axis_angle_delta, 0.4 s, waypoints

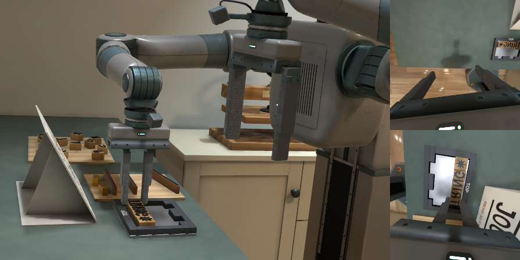R 557 22 35, 0 0 -100, 99 -17 0, 33. L 528 423 261, 0 0 -100, 0 -100 0, 128. Base. Camera 1073 1214 467, -47 -86 -20, -88 46 9

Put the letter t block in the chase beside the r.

right position: 0.0 0.0 0.5; rotation: 0.58 -0.82 0.00 0.1; gripper: 4.8
base: 0.0 0.0 0.0
